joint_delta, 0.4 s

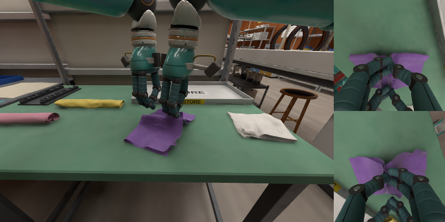R joints 79 31 -60 88 77 -93 -78, 473 -20 57, 1 7 -100, -84 54 3, 0, tips 0 -8 144, 12 6 145, -12 4 146. L joints 90 32 -74 70 -87 87 23, 516 48 58, -9 -4 -100, 84 -54 -5, 0, tips 0 3 144, 12 -2 145, -12 -2 146. Torso joints 483. Base. Head 0 29. Camera 199 0 206, 88 0 -48, 0 -100 0

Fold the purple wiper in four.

Rt500510495i500495498m500491496 L495493511476519503479518t500520502i500480502m500481502 B500500500 E500499
